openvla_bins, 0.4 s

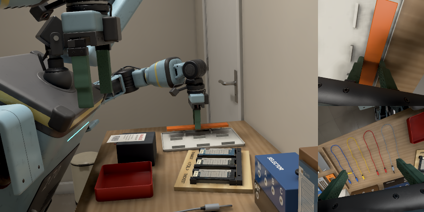R -98 -22 545, 7 98 20, 9 -21 97, 110. L 143 69 1296, 6 98 20, -2 -20 98, 33. Base. Camera 385, -7 -98 -20

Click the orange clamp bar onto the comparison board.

128 128 128 128 128 128 255 135 98 79 133 187 141 1 128 128 128
